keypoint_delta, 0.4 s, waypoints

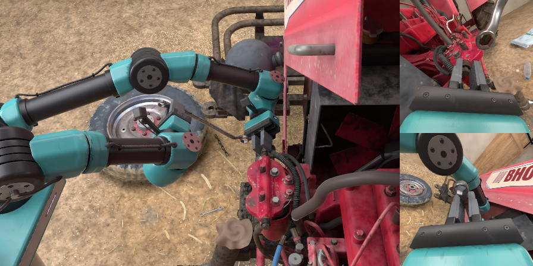R -139 878 890, 9 2 100, 64 -76 -4, 12. L 86 1064 902, -8 0 -100, -78 63 6, 18. Camera 1972, -6 74 67, 100 9 0

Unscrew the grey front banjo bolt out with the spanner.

R500500500508491500492508501 L496506500513524499486476501
